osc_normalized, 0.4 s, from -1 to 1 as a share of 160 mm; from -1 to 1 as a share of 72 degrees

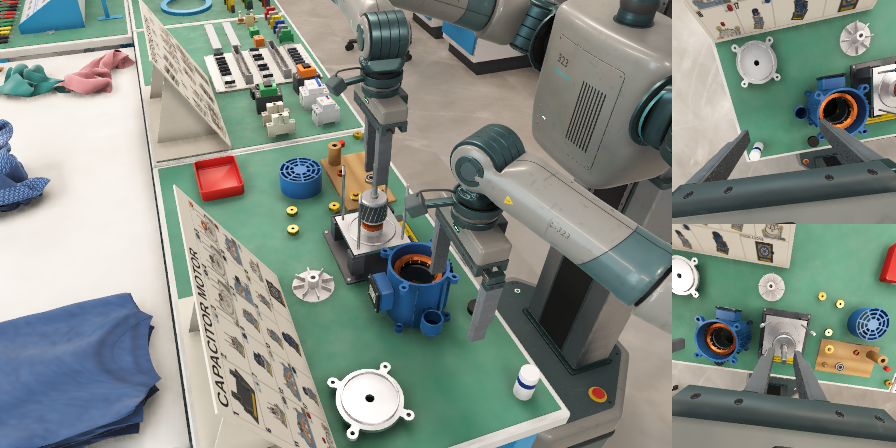R 540 1 1020, 0 0 -100, 0 -100 0, 35. L 520 292 977, 0 -1 -100, -5 -100 1, 128. Base. Camera 878 769 1621, -24 -71 -66, -95 32 0

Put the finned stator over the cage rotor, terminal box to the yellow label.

[-0.001, 0.000, 0.136, 0.000, 0.000, 0.000, 0.46, 0.000, 0.000, 0.000, 0.000, 0.000, 0.000, -0.99, 0.000, 0.000, 0.000]
